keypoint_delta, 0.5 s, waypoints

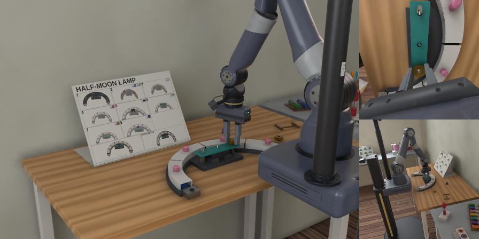R 169 545 1382, -1 100 0, -77 0 63, 29. Base. Camera 612, 0 32 95, 100 1 0

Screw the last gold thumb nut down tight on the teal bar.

R500499500511501489489501510 B500500500
